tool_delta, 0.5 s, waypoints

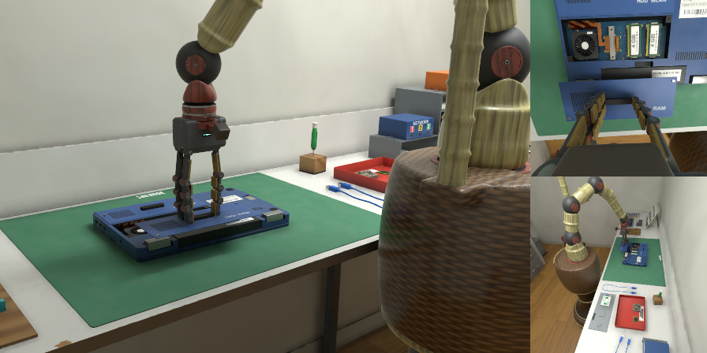R -118 353 1025, 1 100 0, 80 0 61, 54. Base. Camera 448, 1 27 96, 100 -2 0

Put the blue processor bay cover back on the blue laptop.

R621502512500500499486 B500500500
